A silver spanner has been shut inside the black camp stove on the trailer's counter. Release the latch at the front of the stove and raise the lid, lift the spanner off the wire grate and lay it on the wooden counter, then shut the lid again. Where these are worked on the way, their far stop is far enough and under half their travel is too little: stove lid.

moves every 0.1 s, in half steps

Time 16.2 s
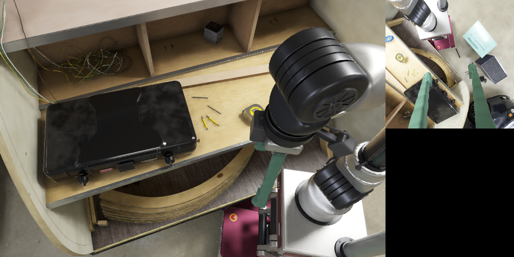C558 R531621300499600500483500401096e611590319

R504500501500500500482
R497508500503502503500
R483524503507506507500
R467540507510512513500
R453554513513516516500
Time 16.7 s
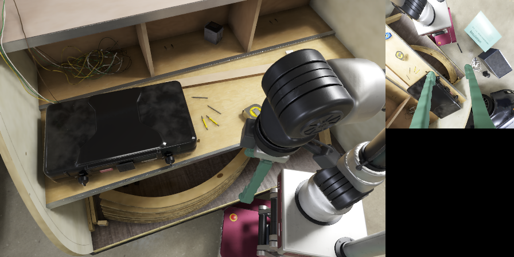C558 R525627301493600506477504403078e611590319

R443564517516518518500
R436572519518520521500
R436576519520522523500
R436574519520522523500
R435576520520520523500
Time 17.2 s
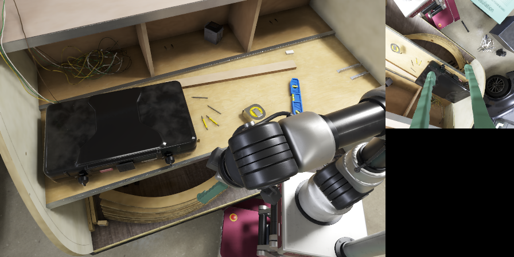C558 R507647307479594526457514411078e608590317

R435576520520520525500
R435576520520522525500
R436574519520522523500
R435574520520520523500
R434576521520520523500
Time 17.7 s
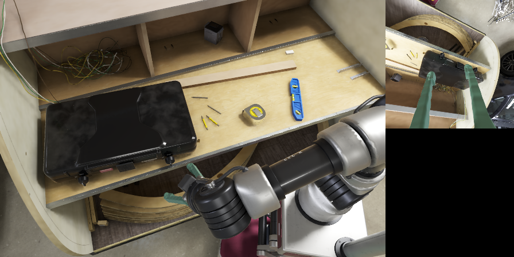C558 R488668313468582548437519425078e595592310

R436574521518522524500
R438574523518522524500
R436576521521520524500
R435576523521520524500
R436574524521522524500
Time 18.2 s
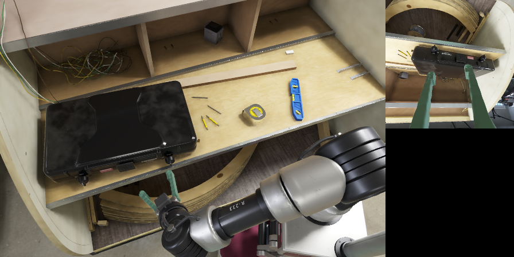C558 R470689320465564568419517444078e573602295

R438572526520522523500
R439574524520520523500
R438574526520520525500
R439572527520520525500
R439572530520520523500
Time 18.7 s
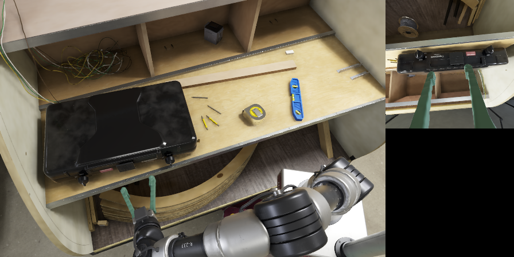C558 R453709327471543585407508464078e549626278

R445570530518518521500
R452562528517516520500
R465546524511512514500
R476532518
R489518514
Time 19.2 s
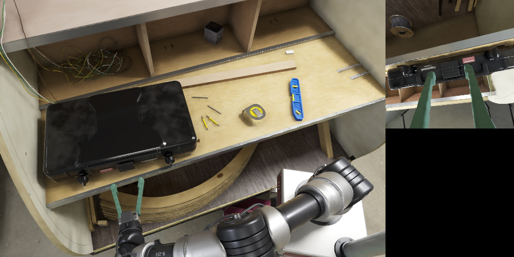C558 R441723334477531592403500476078e533652274

R500506506501498501500
hold
hold
R503496500
hold
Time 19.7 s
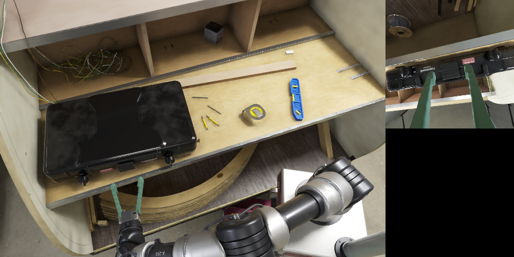C558 R441723334476531592403500475078e532653274

R504496499
R507494499
R506494500
hold
hold
hold
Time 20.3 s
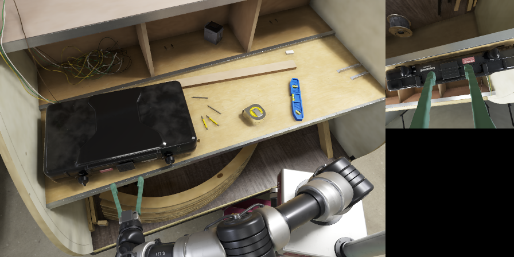C558 R441723334476531592403500475078e532653274

R501508516508500503500
R497520534518500504500
R493528547525500506500
R492526554528502508500
R494518551523500506500
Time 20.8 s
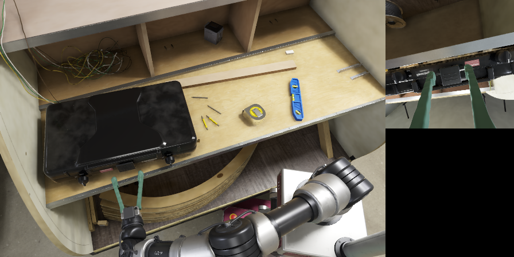C558 R439728343476514596403500476078e528667273

R494510542514500503500
R499502530
R501500518501500501500
R501496507
hold
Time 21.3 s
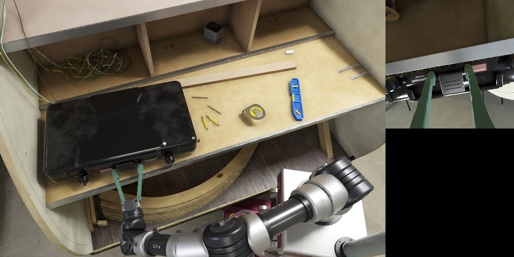C558 R438730351477507597403500477078e525672275

hold
R504498499501498501469
hold
R504498499500500500500
R504496501
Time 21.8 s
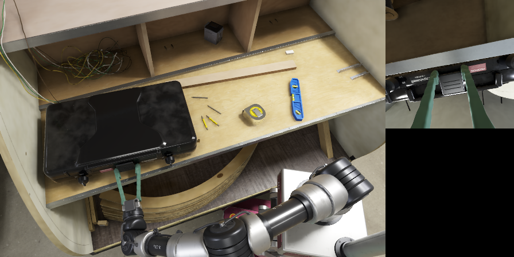C558 R437730350476507597403500476059e525672274

R506496500499500499500
R504496496484500496500
R507496490469500492500
R507494484462500490500
R508490483462502490500
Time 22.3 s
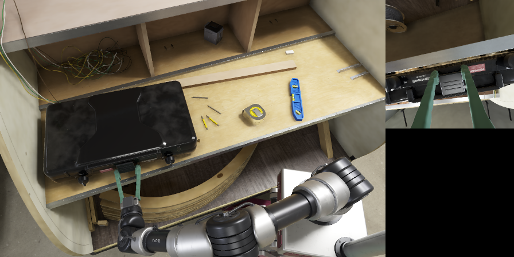C558 R438730348477527593403500476059e527660278

R510486482465502490500
R510482482463502492500
R510478482463502492500
R510474482466502492500
R508476489480502494500
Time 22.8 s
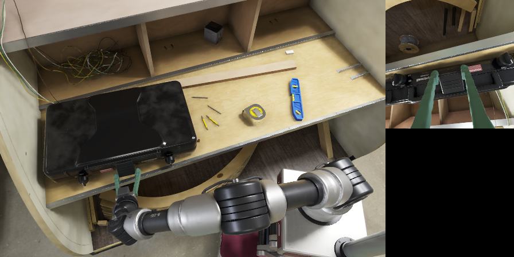C558 R439727343480560577403500475059e531641291

hold
hold
hold
R504478504
R503458506
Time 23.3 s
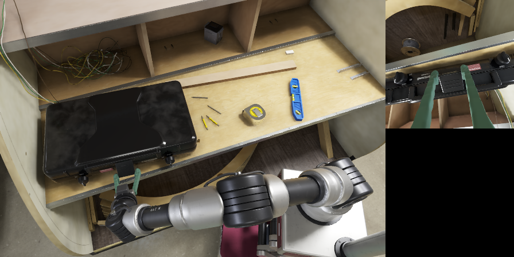C558 R439725342480562576403500475059e532639292

R503434511
R500420517506504500500
R499408524507504501500
R496400530507504501500
R496394535511504503500
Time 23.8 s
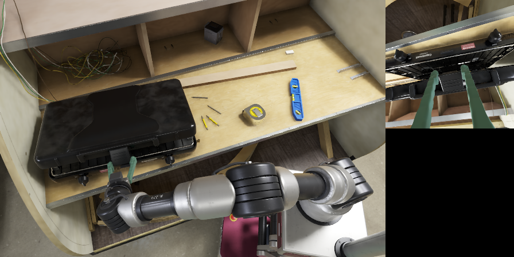C558 R439705346480561577403500475059e536631295

R494394537518502504500e475526520
R493398541520502506500
R493396547520502506500
R492400551520502506500
R490404552520502506500
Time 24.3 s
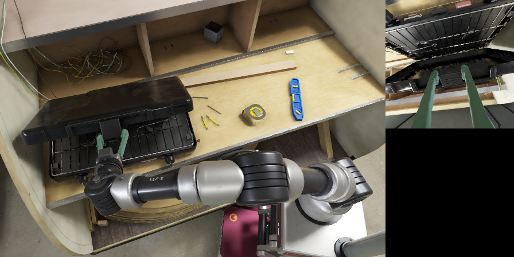C558 R436679358479548585403501476060e538627299

R489410557521500507500
R487416564521500507500
R486420571521498507500
R486426574521498507500
R485432578521498507500
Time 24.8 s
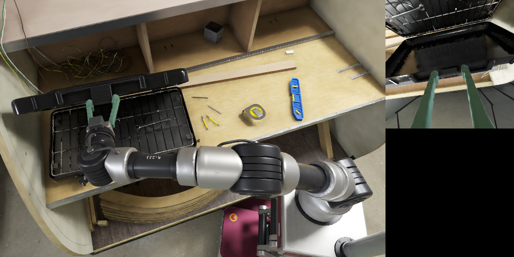C558 R431657376477533592403500476060e536628305

R485438581523496506500
R483444585523496506500
R485450583523496506500
R486460579520496506500
R489470568518496504500
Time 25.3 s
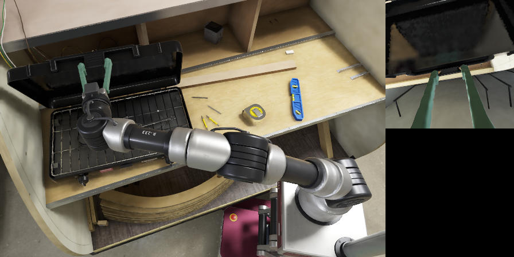C558 R426644399475515596403500474060e531634314

R493478552514498503500
R499486533510498501518
R504492513508498500500
R508498500
hold
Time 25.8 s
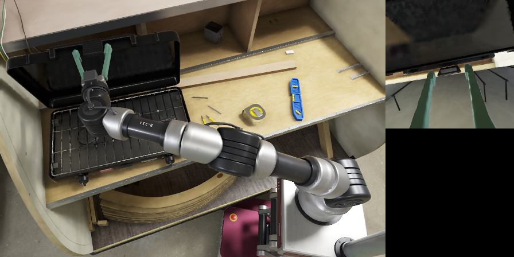C558 R423641408474507596404500474078e528638319

hold
hold
hold
hold
hold
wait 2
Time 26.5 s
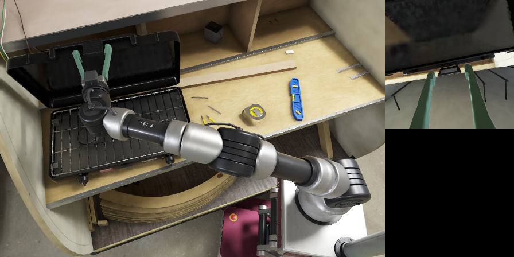C558 R423641408474507596404500473078e528638319

hold
R516504482500498500500
R520508466499496496500
R521508459494490489500
R523514463489484483500
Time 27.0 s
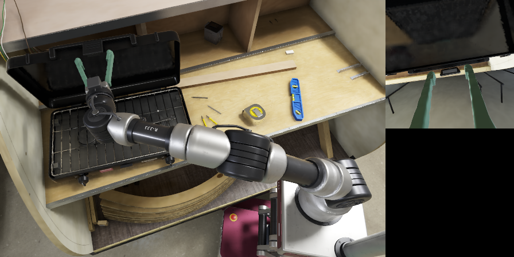C558 R425643402469512594405505468078e532632314

R527520467486480477500
R530526470484478476500
R528530472483476475500e521474530
R530534476483476475460e518480538
R532536484482476476460
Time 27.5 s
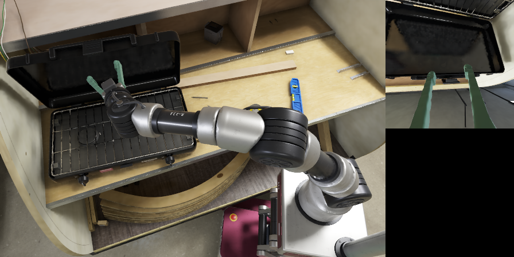C558 R432652395454534582418519446068e548615315

R534540486482476476460
R535540487484476476474
R535542490484476476500
R534544494483476477500
R534544497483474477500
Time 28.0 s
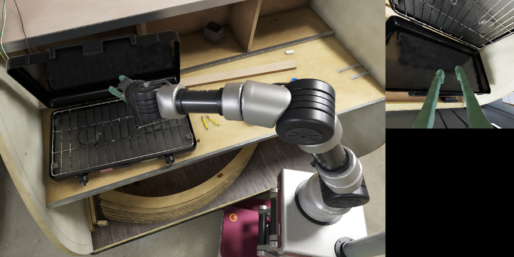C558 R440664392447556564437525426030e560606324

R534548497483474477500
R535548498483474477500
R534548500483472477500
R533548501483472477500
R533550504484472479500
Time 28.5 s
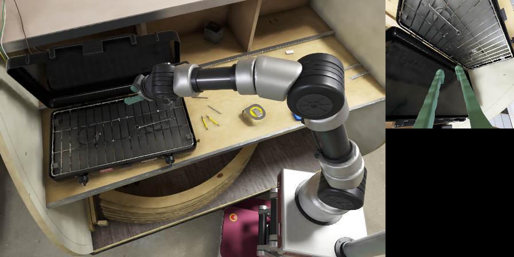C558 R448677392447575541463523410030e567604338

R533552504484470479500
R534552506484470479500
R534550506486472480500
R531552506486470480500
R531554506486468480500
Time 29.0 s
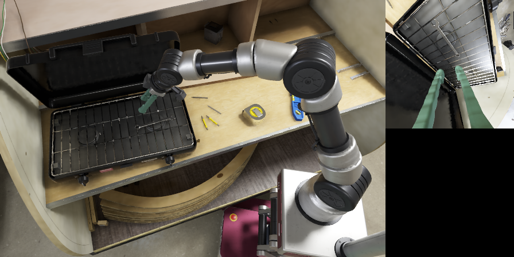C558 R455692393455588517493515401030e570608355

R530556507487470482500
R527558507487470482500
R525560506489468480500
R524560507490468482500
R520556503493472484500
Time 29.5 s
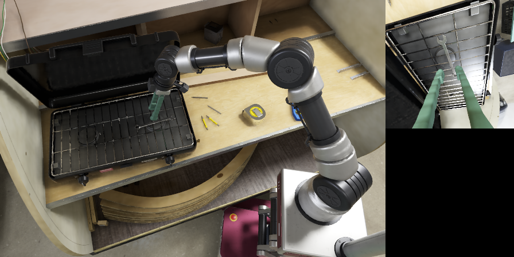C558 R461709395470595496524504403030e566619371

R517550500496476487500
R510542499497486492500
R506532500
R506518500
hold
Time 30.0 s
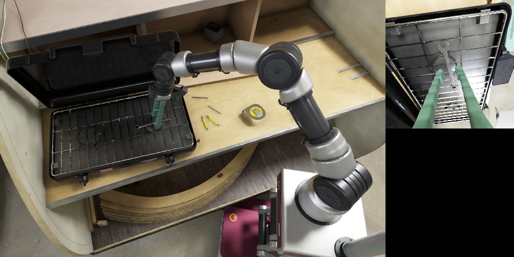C558 R462718395475597492532500405030e562626376

hold
hold
R503498500
R501502501
R501506501
R500508500
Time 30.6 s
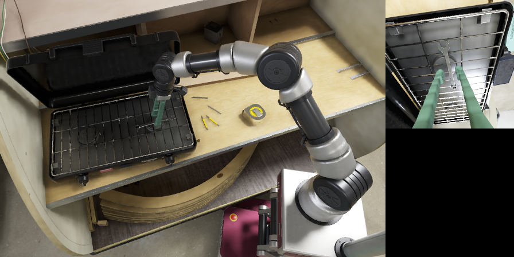C558 R462719396475597492532500405030e561626376

R501508499
R504508499
R506510500
R504510501
R503510500
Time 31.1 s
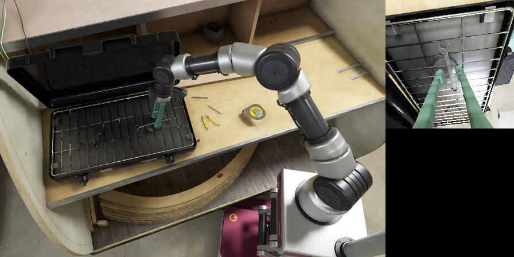C558 R462721396475597492532500405030e561627376

R504500499
hold
hold
hold
hold
hold
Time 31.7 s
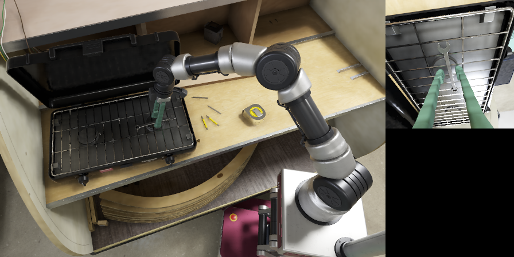C558 R462721396475597492532500405030e561627376

R503502500
R503504500499500501490
R503504500499500501490
R503504500500500500490
R504504499500500500490
R504504499500500500490
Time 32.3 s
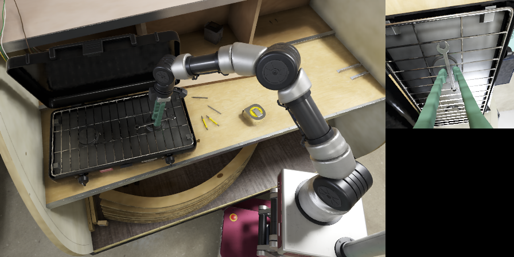C558 R462721395475596492532500405012e561627376

R503504500500500500488
hold
hold
hold
hold
R514490506
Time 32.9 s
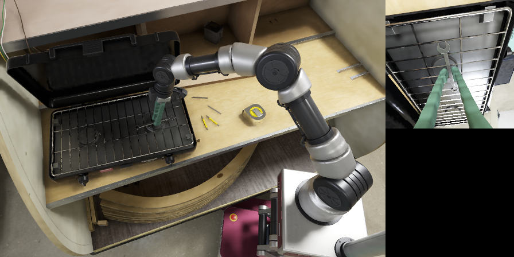C558 R462721395475597492532500405009e561627376

R530474513
R554462522
R575462532
R588470539
R593478542
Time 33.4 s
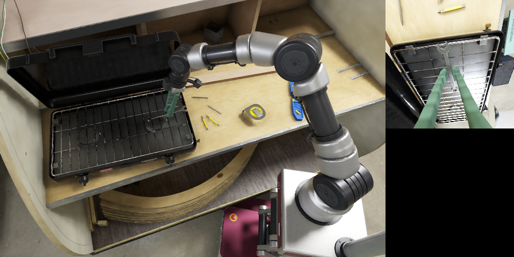C558 R477714402475596493532501405009e574619377

R599482542
R602486542
R602490545
R599494545
R599498542
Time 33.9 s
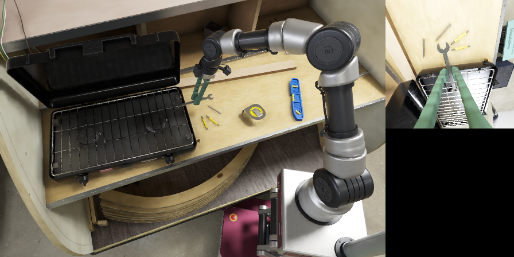C558 R503712414475596492532501405009e592612378

R601502544499500499500
R602508545
R601512544e531518531
R598516541e530520532
R598522541e523522531
